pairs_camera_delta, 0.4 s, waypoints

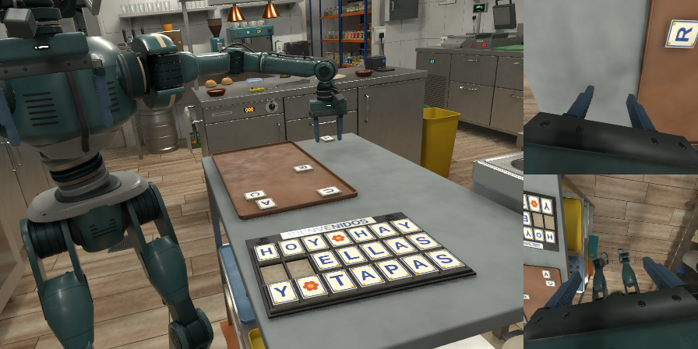R -281 -68 534, 9 93 36, -82 28 -50, 110. L 213 -119 1207, 9 93 36, -100 9 1, 59. Base. Camera 404, -9 -93 -36

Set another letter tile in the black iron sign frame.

R: position x=+0 y=+0 z=+0 | L: position x=+38 y=-52 z=+131 rotation rx=-0.6 ry=-15.4 rz=-6.0 | base forward=+0 left=+0 turn_left=+0.0
